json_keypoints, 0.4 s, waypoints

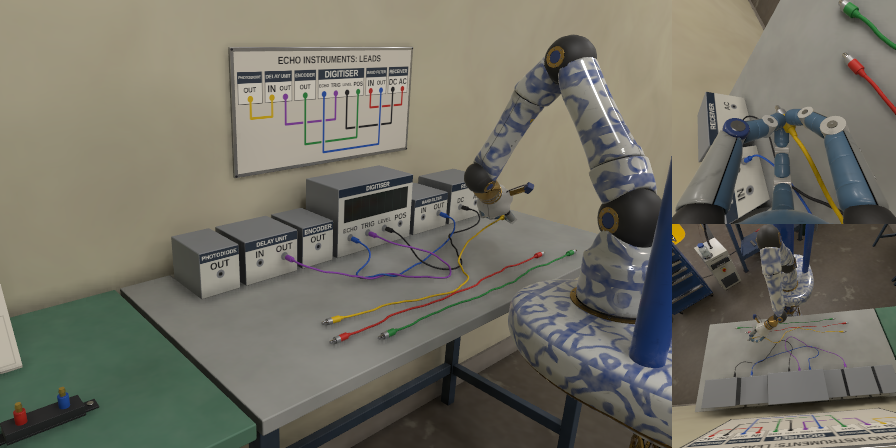R 491 -268 968, 21 -79 -57, -16 55 -82, 5, tips 0 -6 144, 11 4 145, -13 4 145. Base. Camera -330 1025 1435, 72 -61 -33, -64 -77 2
{"arm": {"points": [465.7, -172.8, 1037.3, 492.8, -274.7, 978.7, 488.9, -261.0, 958.3], "thumb": [0.0, -6.4, 144.3], "index": [11.1, 3.8, 145.0], "middle": [-12.6, 3.8, 144.8]}, "base": [0.0, 0.0, 0.000]}

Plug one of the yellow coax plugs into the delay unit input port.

{"arm": {"points": [477.2, -37.4, 1044.6, 532.7, -125.1, 983.5, 526.3, -115.5, 967.2], "thumb": [0.0, 0.6, 140.3], "index": [-7.4, -3.3, 134.0], "middle": [6.4, -2.2, 133.8]}, "base": [-0.1, 0.0, 0.000]}
